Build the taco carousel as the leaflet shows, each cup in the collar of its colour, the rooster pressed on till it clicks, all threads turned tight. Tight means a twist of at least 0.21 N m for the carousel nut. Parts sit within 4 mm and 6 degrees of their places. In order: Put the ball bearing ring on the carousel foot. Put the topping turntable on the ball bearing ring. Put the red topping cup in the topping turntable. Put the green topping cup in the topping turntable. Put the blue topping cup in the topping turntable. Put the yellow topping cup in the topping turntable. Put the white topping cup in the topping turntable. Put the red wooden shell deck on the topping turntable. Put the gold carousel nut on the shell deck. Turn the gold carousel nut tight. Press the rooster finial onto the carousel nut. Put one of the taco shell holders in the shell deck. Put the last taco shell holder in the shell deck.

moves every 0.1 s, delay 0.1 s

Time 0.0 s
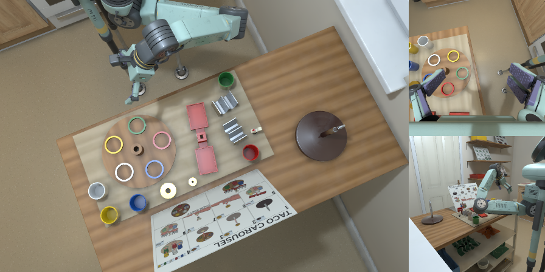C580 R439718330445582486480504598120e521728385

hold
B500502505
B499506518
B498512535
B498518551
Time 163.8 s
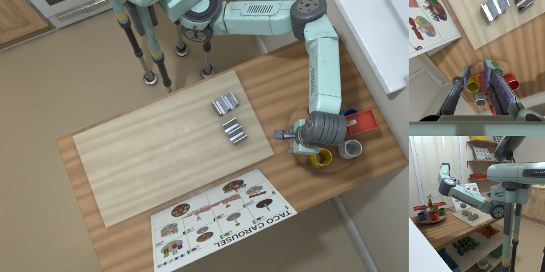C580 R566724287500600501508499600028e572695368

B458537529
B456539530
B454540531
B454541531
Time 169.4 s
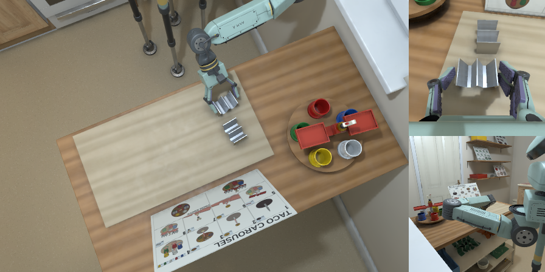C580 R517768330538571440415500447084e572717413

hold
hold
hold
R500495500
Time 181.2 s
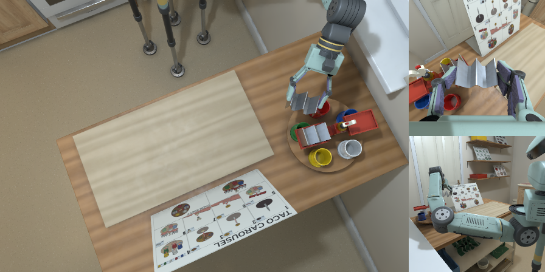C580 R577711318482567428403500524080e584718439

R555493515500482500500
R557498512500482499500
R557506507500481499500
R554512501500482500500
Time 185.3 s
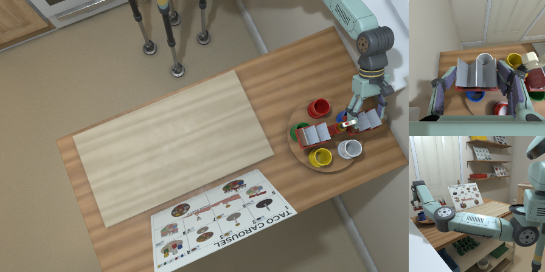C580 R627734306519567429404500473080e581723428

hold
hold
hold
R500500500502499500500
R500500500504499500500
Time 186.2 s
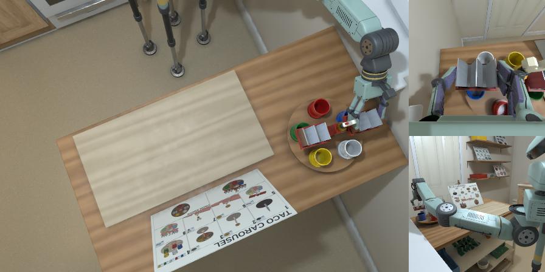C580 R627733306519573434404500472080e579719424

R500502500
R501504500
R501504500
R500503500
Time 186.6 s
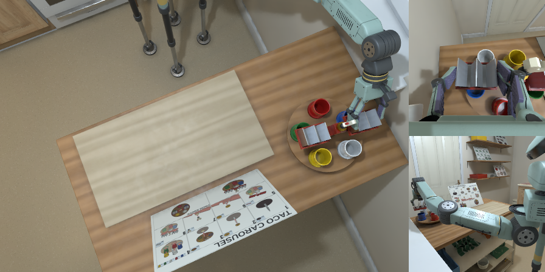C580 R627734306519575437404501472080e577718421

hold
hold
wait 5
R500501501
hold
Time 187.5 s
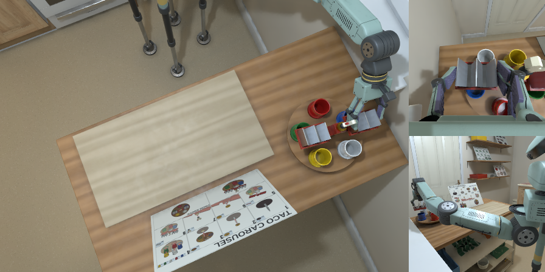C580 R627734306519575437404501472080e577718421

hold
hold
R500501500500499500510
hold
hold
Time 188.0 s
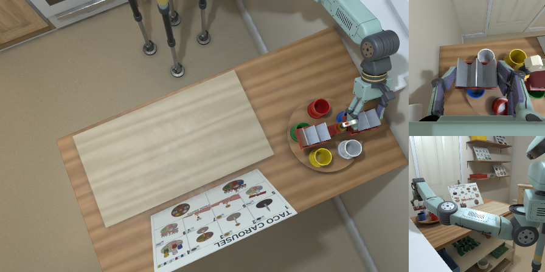C580 R627734306519575437404501472080e577718421

hold
hold
hold
hold
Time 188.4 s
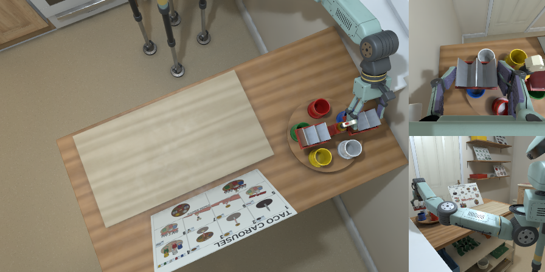C580 R627735306520575437404501471084e577718422

hold
hold
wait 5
R499495503
R498489508
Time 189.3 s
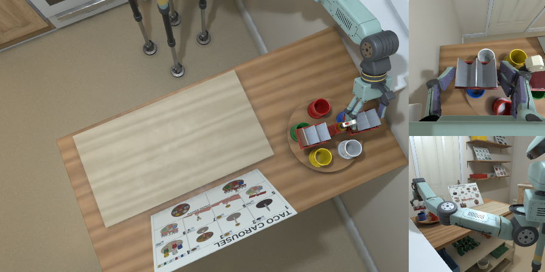C580 R627735306520575437404501471090e577718422

R498482515
R498478520
R498469526
R496462530e505486520
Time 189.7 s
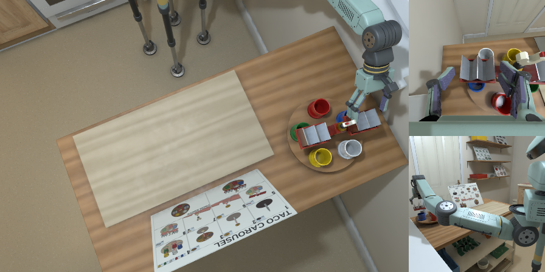C580 R626728312520575437404501471090e579716427

R492457532
R487457530
R480465523
R475477515
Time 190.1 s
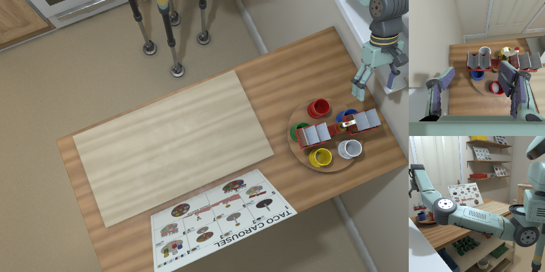C580 R622709326520575437404501471090e581707439

R480493505
R489505498
R495508495
hold
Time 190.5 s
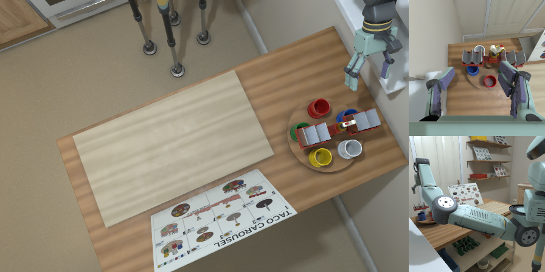C580 R615707327520575437404501471090e582707441

hold
hold
hold
hold
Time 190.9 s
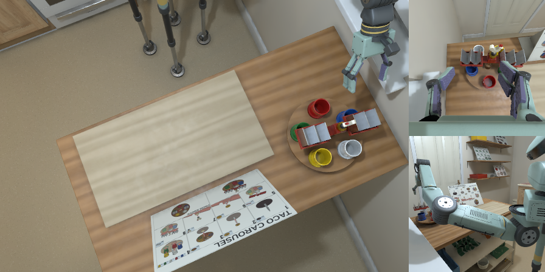C580 R614707327520575437404501471090e582707441

hold
hold
hold
hold
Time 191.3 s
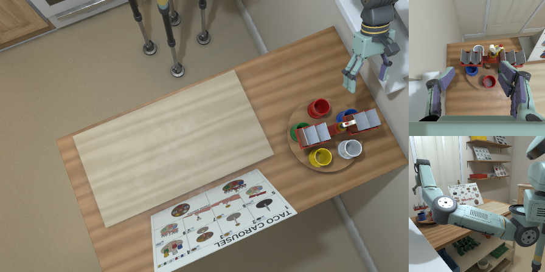C580 R614707327520575437404501471090e582707441

hold
hold
hold
hold
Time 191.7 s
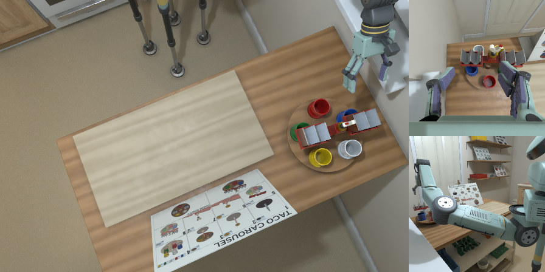C580 R614707327520575437404501471090e582707441

done
